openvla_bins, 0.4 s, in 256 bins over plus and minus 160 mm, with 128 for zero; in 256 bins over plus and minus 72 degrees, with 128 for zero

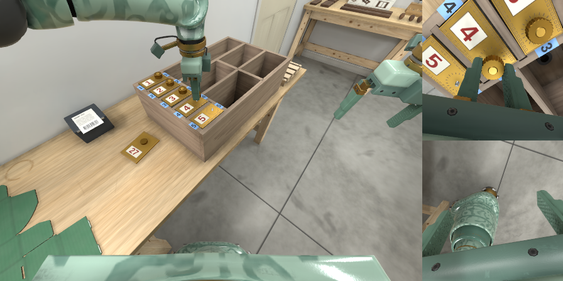R 373 -56 362, -1 58 81, 98 18 -11, 110. L -46 -151 475, 0 58 81, 3 -81 58, 27. Base. Head 0 54. Camera 499, 0 -58 -81

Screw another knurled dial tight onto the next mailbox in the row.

128 128 128 128 128 128 255 128 133 134 129 118 114 0 128 128 128 128 128
